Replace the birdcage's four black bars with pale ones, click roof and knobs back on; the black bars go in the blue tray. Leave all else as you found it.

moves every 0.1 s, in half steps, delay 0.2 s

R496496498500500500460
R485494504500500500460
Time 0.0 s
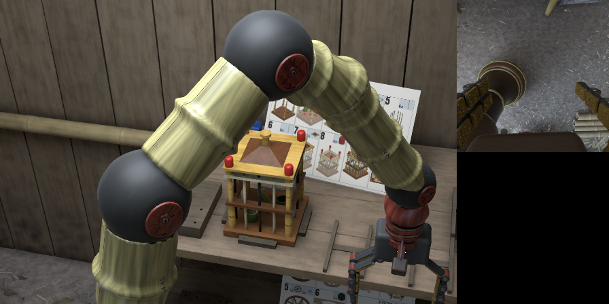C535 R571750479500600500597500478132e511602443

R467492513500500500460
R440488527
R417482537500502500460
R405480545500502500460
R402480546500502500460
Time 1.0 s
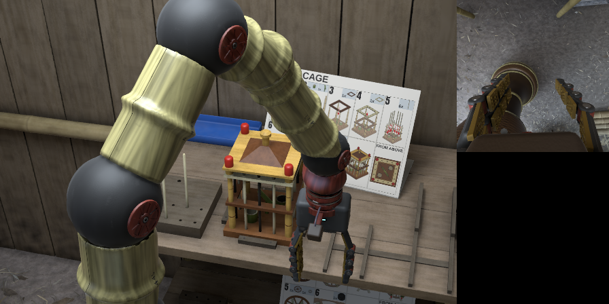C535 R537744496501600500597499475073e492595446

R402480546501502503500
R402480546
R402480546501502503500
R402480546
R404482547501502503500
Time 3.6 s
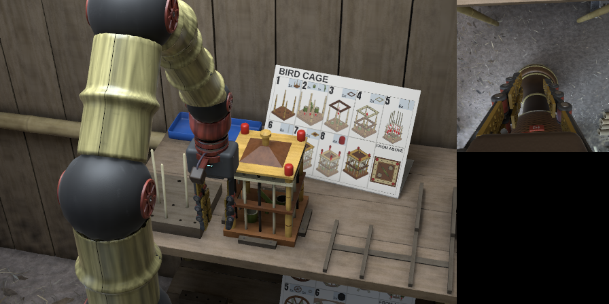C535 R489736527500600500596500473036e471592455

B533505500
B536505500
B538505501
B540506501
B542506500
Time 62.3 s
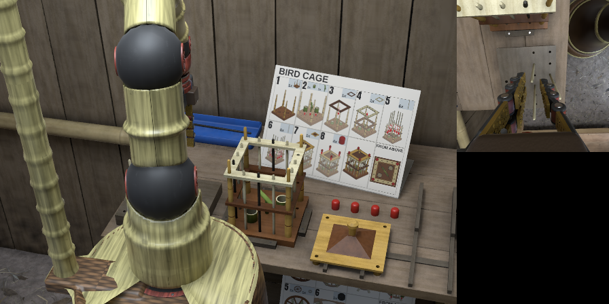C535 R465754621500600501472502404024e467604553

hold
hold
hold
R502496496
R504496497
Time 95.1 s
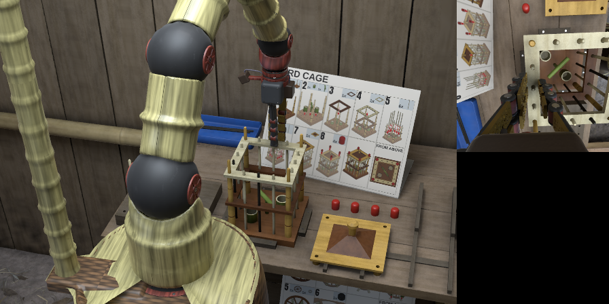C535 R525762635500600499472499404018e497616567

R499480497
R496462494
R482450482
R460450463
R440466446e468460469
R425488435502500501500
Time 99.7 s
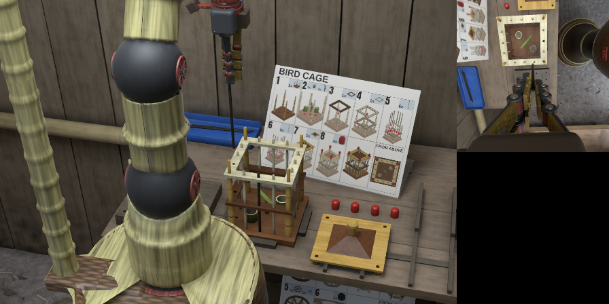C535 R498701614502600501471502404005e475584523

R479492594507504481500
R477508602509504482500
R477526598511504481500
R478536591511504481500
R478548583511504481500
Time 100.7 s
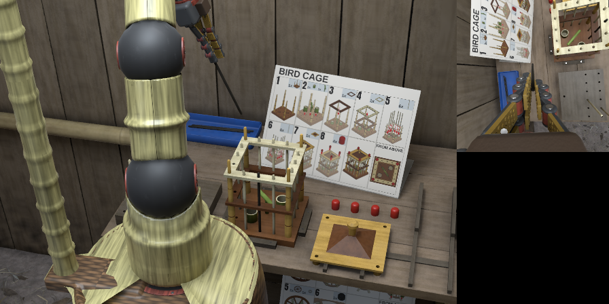C535 R486714660535593511468523408005e466599556

R482578565508502484500
R482578565508502484500
R484578565510502485500
R484578565511502483500
R484578565511502483500
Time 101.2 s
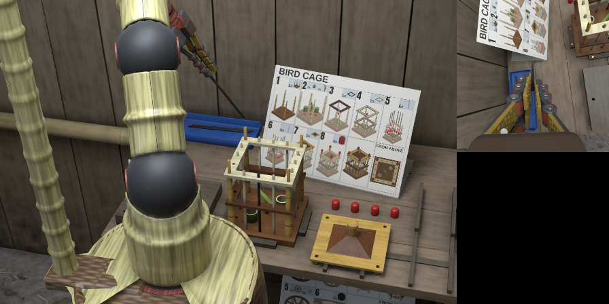C535 R480735679549586515469533411005e458618577

R484578565508502484500
R486578565508502484500
R488576561510502485500
R491562547508500488500
R495540533506498492500
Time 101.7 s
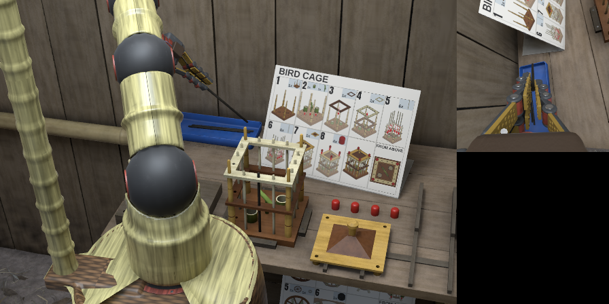C535 R475757697562576517471543414005e450646594

R500516513504498495500
R502502501
hold
hold
hold
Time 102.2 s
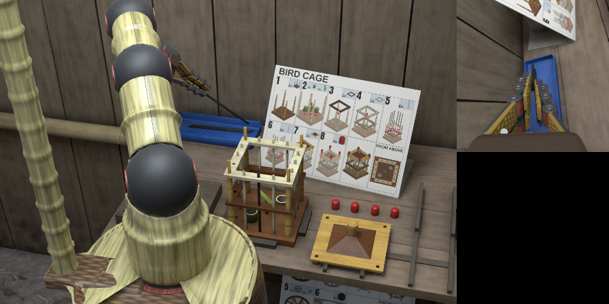C535 R473765704566572520474547416005e446661599

hold
R504498497
R505496498
hold
hold
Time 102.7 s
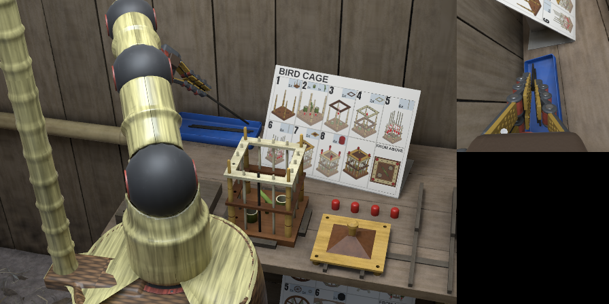C535 R474765704566572520474547416005e446662600

hold
R502516496500502500500
R502536496
R504550497
R499548502502498501500
R488540507503494508500
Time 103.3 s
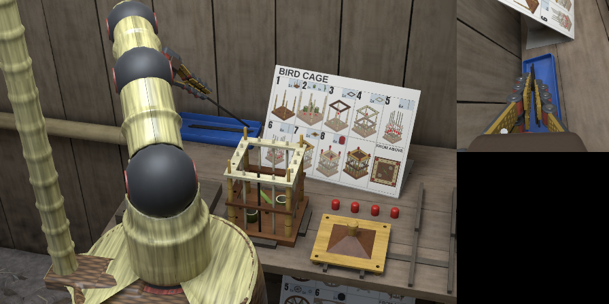C535 R474769704566572519473547416005e446666601

R477532515506492516500
R471530524507488521500
R468538529508486524500
R471544532507486526500
R473548533507486526500
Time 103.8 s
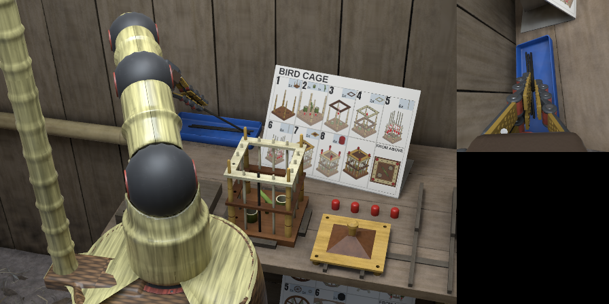C535 R469781708559577525474547416006e447672602

R480552532509486527500
R482552531509486527500
R490552531509486527500
R495550529507488526500
R499546524506488523500
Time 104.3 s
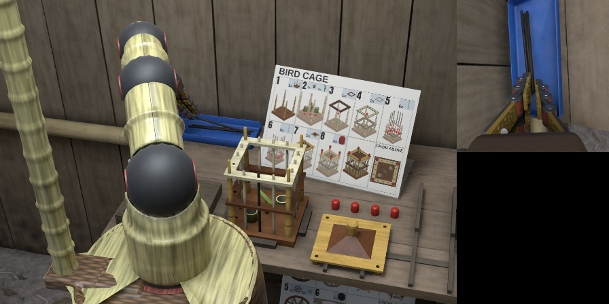C535 R463795718537586536474547416006e451679604

R502538519506490519500
R502530514506492514500e522544511
R502524510505494513510
R501512503503496508509
R501500498502500505500
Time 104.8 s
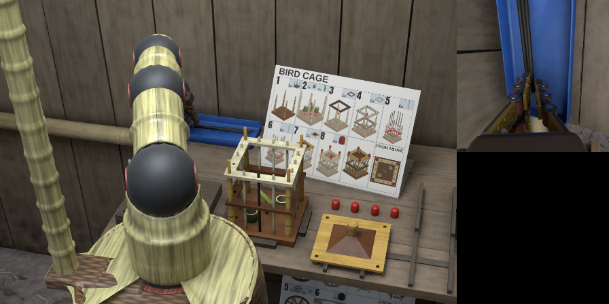C535 R462807726518588544474547416006e458688606

R501494494
hold
hold
hold
hold
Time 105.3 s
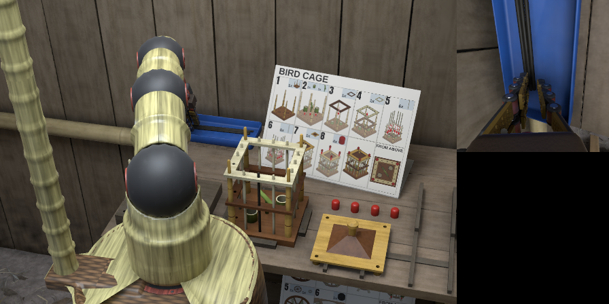C535 R462809726514588545473547416015e459689607

hold
R502476496
R501454494500500500509
R500436487497500501500
R498432472493500501500
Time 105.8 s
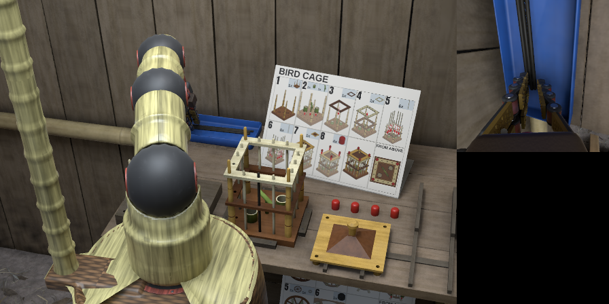C535 R462806726514588545473547416015e459688607

R496430449490500502500
R492430425488500503500
R488436410487500505500
R487442404485500504500
R487448400485500504500
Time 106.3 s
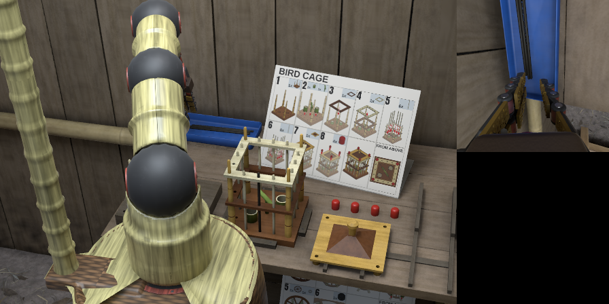C535 R460789714512591539473541413024e459665603

R486450402485498504500
R487454400485500504500
R488454401485500504500
R487454400484500506500
R487454398482500505500
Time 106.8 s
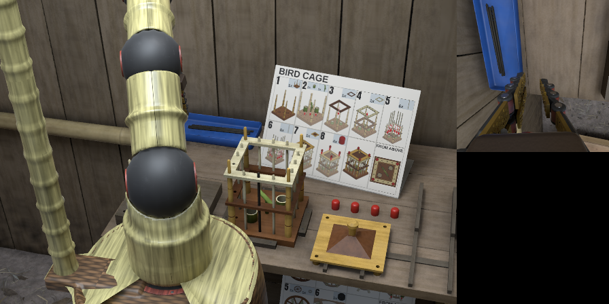C535 R456776689509595529472530409024e458640592

R487454398483500503500
R487452400485500504500
R487454400485498504500
R487454400485498504500
R487456400485500504500
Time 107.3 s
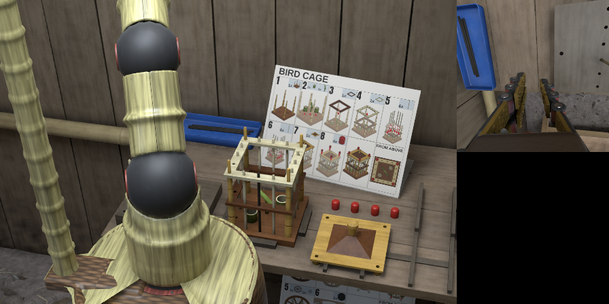C535 R452765663505598517471518406024e458622579

R487458398484500506500
R486468395484500506500
R487480398485500504500
R489490417488500503500
R491496440490500502500
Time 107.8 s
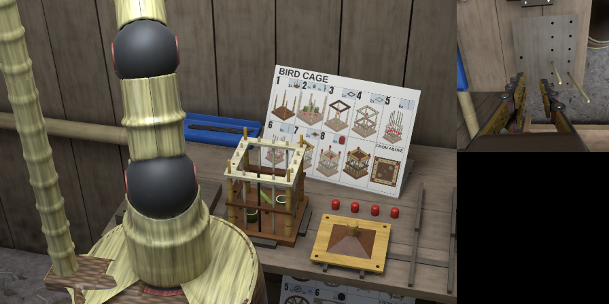C535 R448755636501600506471506404024e458608564

R496498467
hold
hold
hold
hold
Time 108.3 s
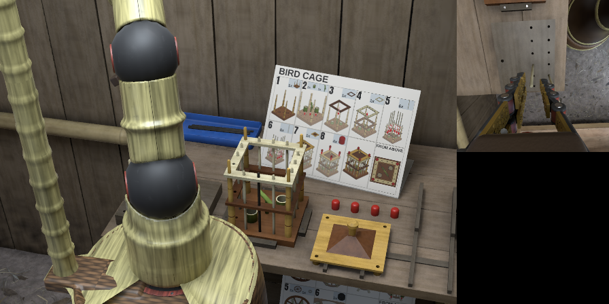C535 R446755626500600501472501404024e457604559

hold
hold
R500496496
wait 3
R498510504496500498500
R494524508495498497500
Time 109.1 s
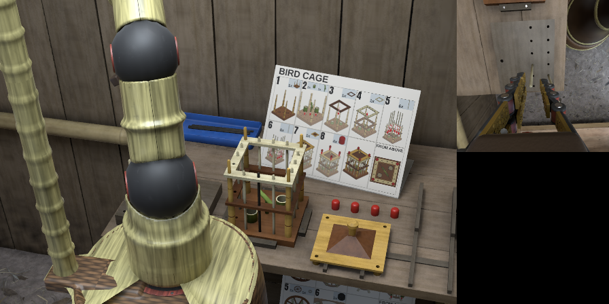C535 R446754626500600500471500404024e457604559

R493532505
R497528501
R503514495
hold
hold
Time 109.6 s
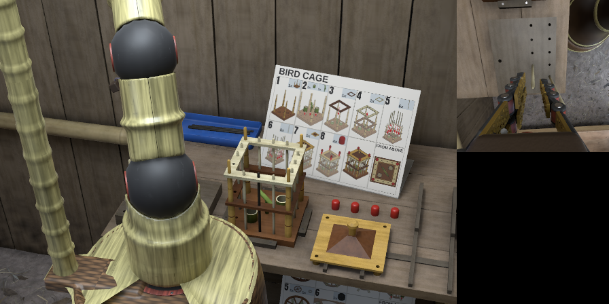C535 R445761628502600497472498404024e455609565

R501496498500500500476
hold
hold
hold
hold
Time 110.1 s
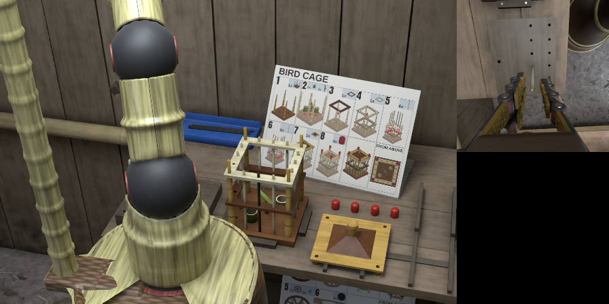C535 R445761627502600497472498404024e455609565

hold
hold
hold
hold
hold
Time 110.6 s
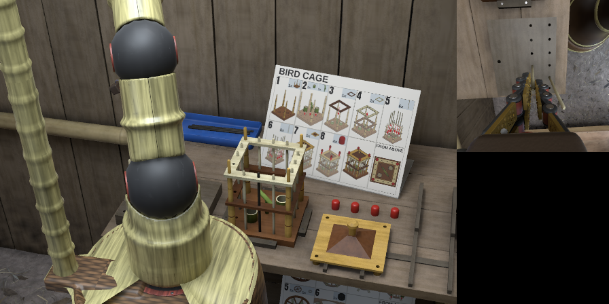C535 R445761627502600497472498404006e455609565

R502494496
R501478498
R501460498
R501440498
R503432495
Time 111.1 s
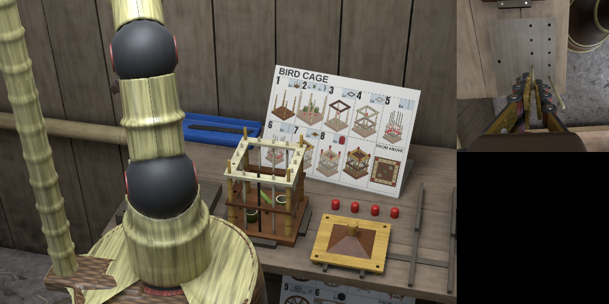C535 R445760627502600498472498404005e456608564

R509426495
R519428494
R542424492
R565420485500502500500
R579420480
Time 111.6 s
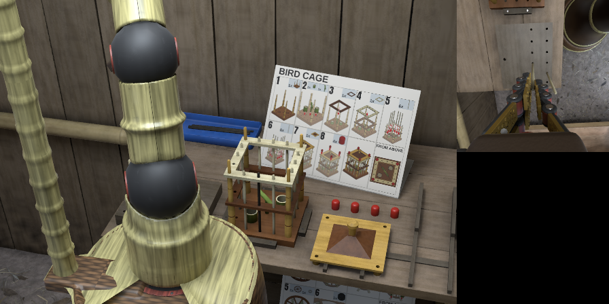C535 R447743627501600498472499404005e458600554

R584424479500500500500
R586428480500500500500
R585430481500500500500
R586432480500500500500
R588434479
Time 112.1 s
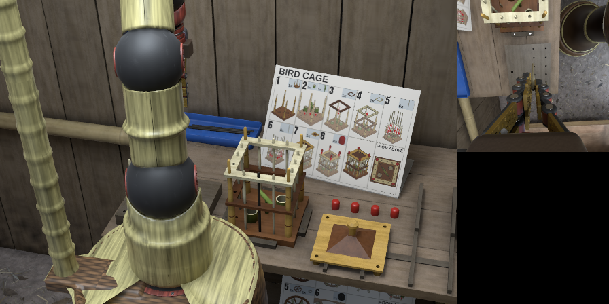C535 R467723622500600499472499404005e467590539

R594440477
R595452478500500500500
R580468481
R560482487
R532492493
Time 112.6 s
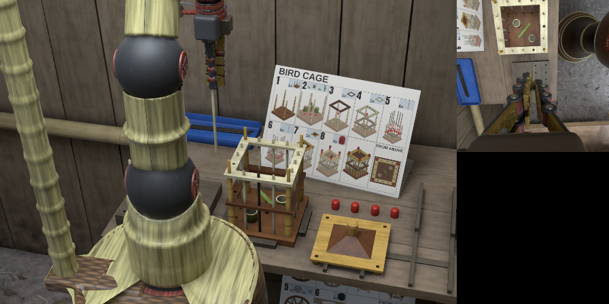C535 R490707617499600500472500404005e474586527

R511496496
hold
hold
hold
hold
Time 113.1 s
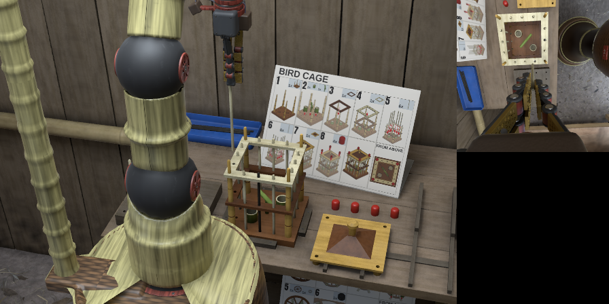C535 R498705615500600500472499404005e476585526

R503510490
R503522484
R503526484
R503524488
R501522494
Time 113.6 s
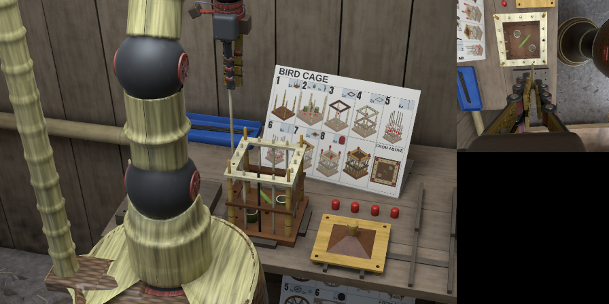C535 R498708614500600500472499404005e476585526

R502518496
R501516498
R502514496
hold
R502500496
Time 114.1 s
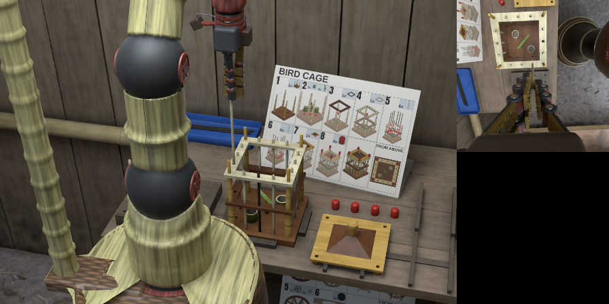C535 R499714613500600499472499404005e476587529

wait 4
R501498498
hold
hold
hold
R502518496
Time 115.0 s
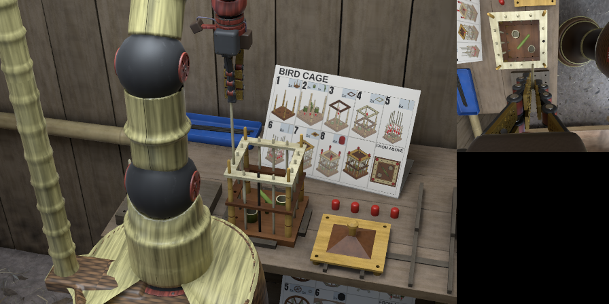C535 R499715613500600500472499404005e477587529

R502542496
R502566496
R501578498
R502584496
R502584496
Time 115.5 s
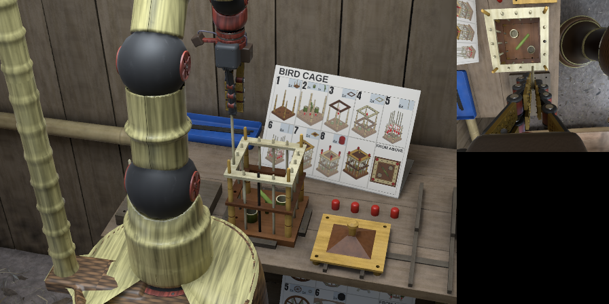C535 R499726613500600499472499404005e478589534

R501584494
R500584496
R502580496
R502574496
R501556498
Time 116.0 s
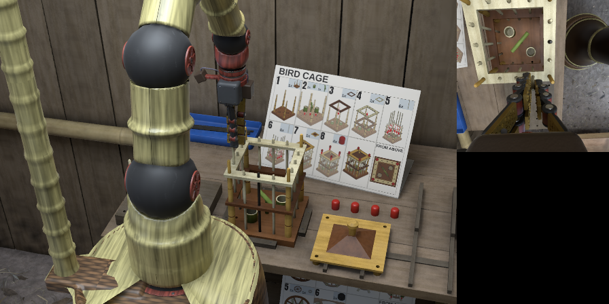C535 R499750613500600499472499404005e482598548

R501536498502500501512
R501516498
R502504496
hold
hold
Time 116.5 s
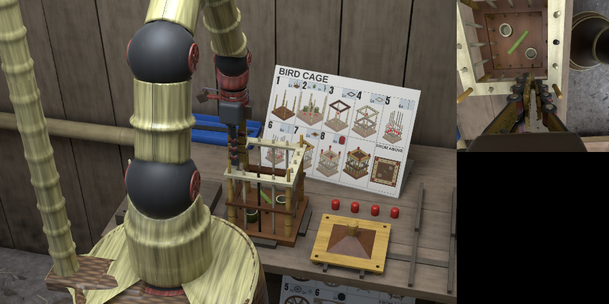C535 R499762613499600499472499404005e484605557

hold
hold
hold
hold
hold
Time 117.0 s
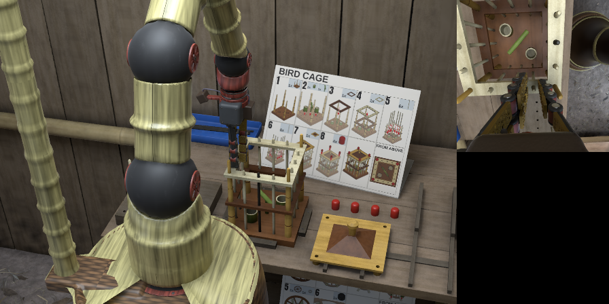C535 R499762613499600500472499404018e484605557

hold
R501480498
R502462496
R509442491
R518436482
R533450469
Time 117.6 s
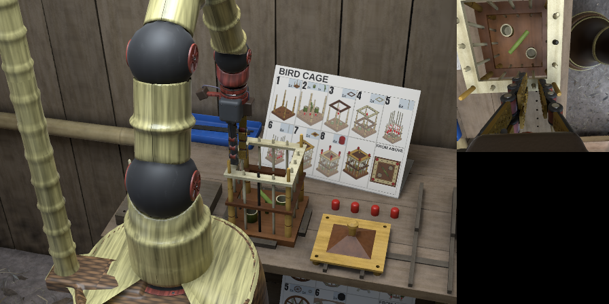C535 R499758613499600500472499404018e484603554

R546478456
R554508449
R553528450501500498500
R540532459
R526524470
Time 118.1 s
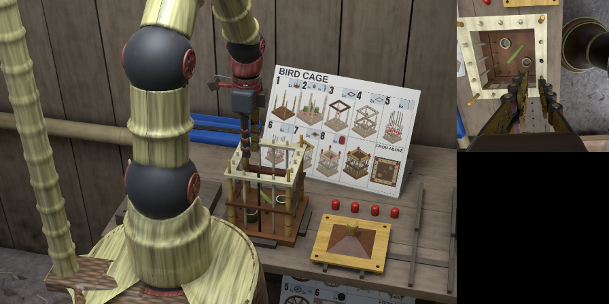C535 R508750604499600500472500404018e486597544

R512512484
hold
hold
hold
hold
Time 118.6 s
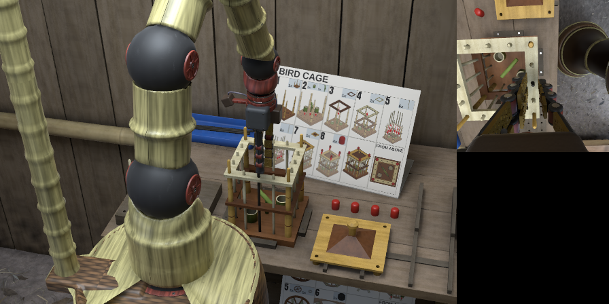C535 R514756598500600501472500404018e490599545

hold
R498508499
R498522499
R498528499
R499522497
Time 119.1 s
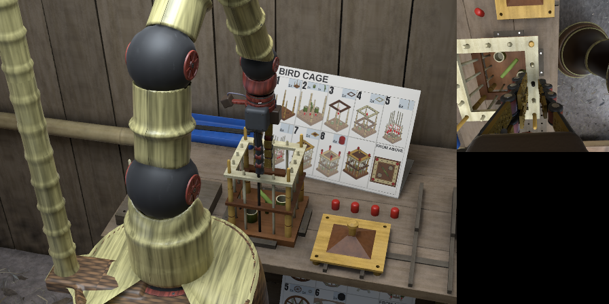C535 R514757598500600500472500404018e490600545

R499512497500500500500
hold
hold
R500496496500500500482
hold
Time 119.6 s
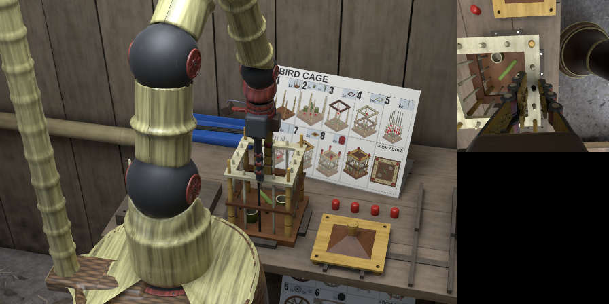C535 R514762599500600500472500404018e492603549

hold
hold
hold
hold
hold
hold
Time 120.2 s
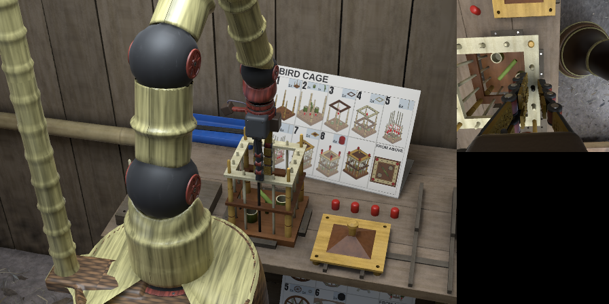C535 R514762598500600500472500404014e492603549

hold
hold
R499494497
R499480497
R501460498
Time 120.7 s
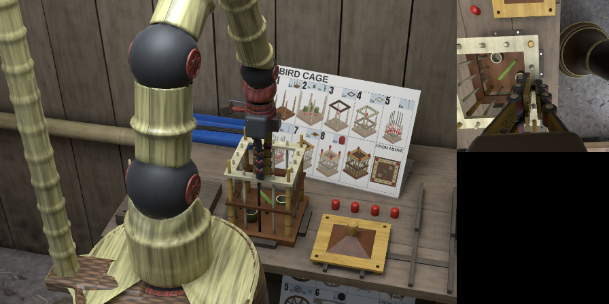C535 R514762598500600500472500404006e492603549

R501434498
R499412497
R500394500
R500386500
R500384500
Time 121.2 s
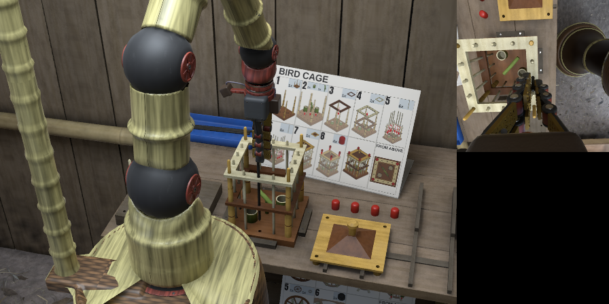C535 R514746598500600501472501404005e488596540

R501386498
R503386499
R500388500
R496406503498500499500
R491426509500500496500
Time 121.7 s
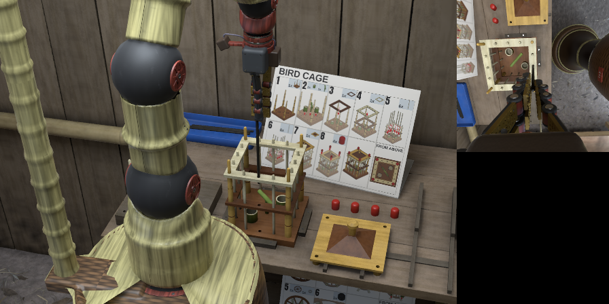C535 R514716598500600501472501404005e480586522

R483440534502502492500
R475450561506504487500
R467468586508504484500
R461484599508504484500
R460496605508504484500
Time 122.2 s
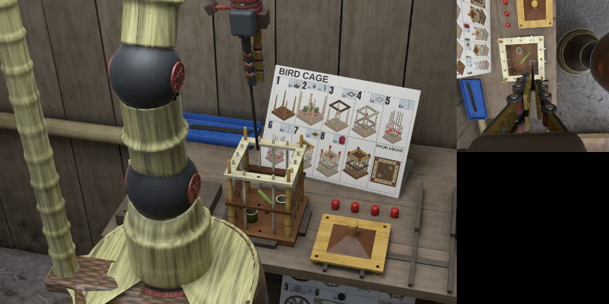C535 R510699608508600503470505405005e475583516

R463506604509502482500
R464516601511502483500
R464524596511504483500
R465540590511504483500
R467556586511502483500
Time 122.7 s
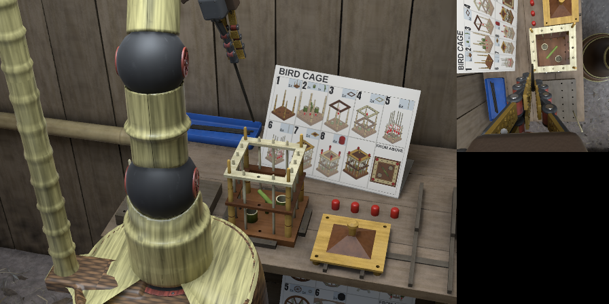C535 R499701636524597508468515406005e473588534

R469566581510502485500
R469572576508502484500
R470576570508502484500
R471578568510504485500
R473578569510504485500
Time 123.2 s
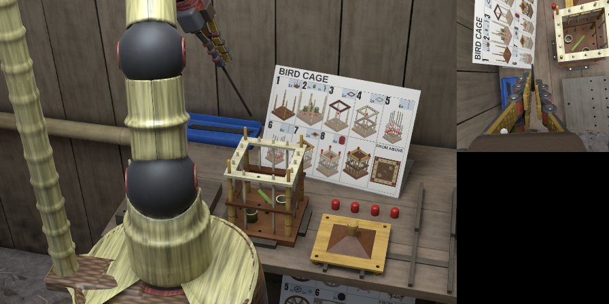C535 R490717660539591512468526409005e466600557

R473578569510502485500
R474580567508502484500
R476580568508502484500
R475580570510502485500
R476580568510502485500
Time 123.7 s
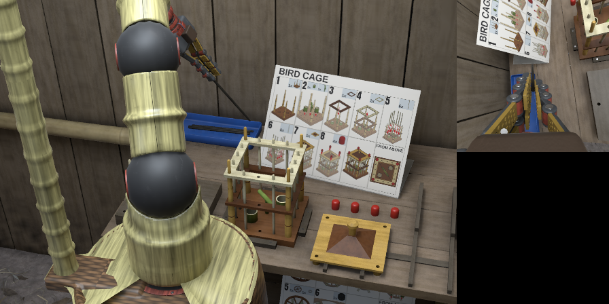C535 R482739679553584515469535412005e458620578

R476580566508500484500
R480578564507500486500
R483562552508500488500
R490544535506500492500
R497520514504500495500
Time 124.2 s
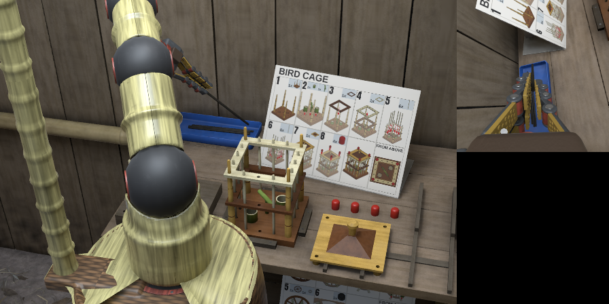C535 R474761698564575518472544415005e448650595

R504504500
hold
hold
hold
hold
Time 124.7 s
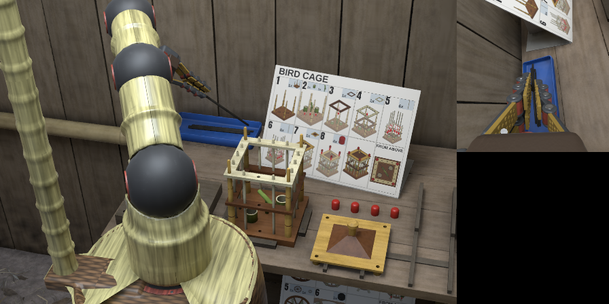C535 R473765702566572520474547416005e446660599

R499516497
R498534495
R498550495
R498548499
R488542507503496508500
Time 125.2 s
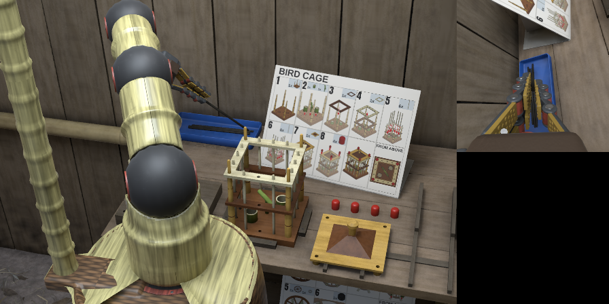C535 R473770702566572519474547416005e446663600

R476532517506492516500
R471532524507488521500
R469538527507486526500
R471544532509486527500
R474546534509486527500
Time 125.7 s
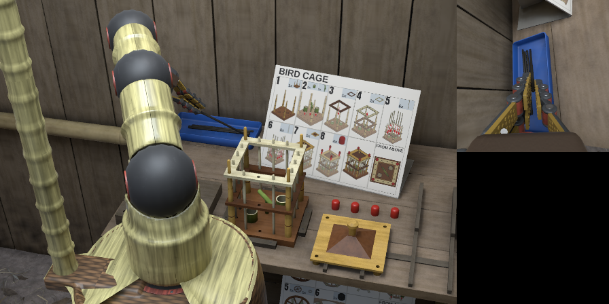C535 R467782706557578526474547416006e446670601

R481550535507486526500
R483550534507486526500
R490552531509486527500
R495550529510486525500
R499544524507488521500
